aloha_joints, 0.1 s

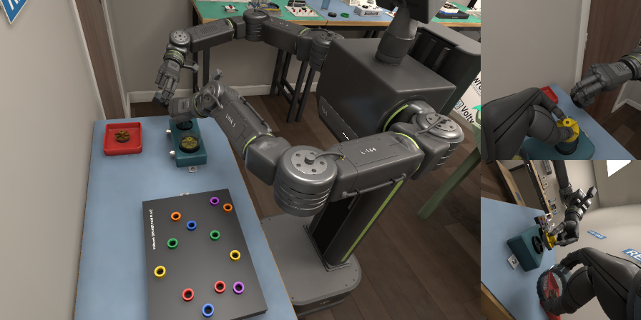R joints 81 70 -89 89 154 -48 -109, 559 -272 79, 49 38 -78, -1 90 43, 52, tips 12 7 105, 20 71 105, 5 71 105, -9 37 47, -18 35 43. L joints 89 13 -92 94 56 -44 97, 517 -176 92, -14 -62 -77, -97 23 0, 6, tips 14 -24 105, 14 -48 107, 5 -37 57, -8 -35 50, -18 -34 45. Torso joints 641. Base. Camera 613 518 582, -28 -67 -69, -95 29 11
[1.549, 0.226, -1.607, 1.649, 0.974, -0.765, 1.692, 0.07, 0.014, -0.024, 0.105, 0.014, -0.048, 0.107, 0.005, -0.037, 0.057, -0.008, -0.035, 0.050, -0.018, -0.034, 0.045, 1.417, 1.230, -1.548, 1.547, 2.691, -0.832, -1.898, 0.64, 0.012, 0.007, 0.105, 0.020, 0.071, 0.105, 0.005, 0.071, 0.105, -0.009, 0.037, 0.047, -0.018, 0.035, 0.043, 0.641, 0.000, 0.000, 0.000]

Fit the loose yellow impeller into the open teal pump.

[1.533, 0.237, -1.608, 1.662, 0.934, -0.752, 1.709, 0.00, 0.015, -0.030, 0.103, 0.015, -0.041, 0.104, 0.005, -0.037, 0.056, -0.008, -0.035, 0.050, -0.017, -0.034, 0.045, 1.417, 1.230, -1.548, 1.547, 2.691, -0.832, -1.898, 0.45, 0.013, 0.027, 0.102, 0.018, 0.061, 0.105, 0.005, 0.062, 0.103, -0.009, 0.037, 0.046, -0.018, 0.035, 0.043, 0.641, 0.000, 0.000, 0.000]
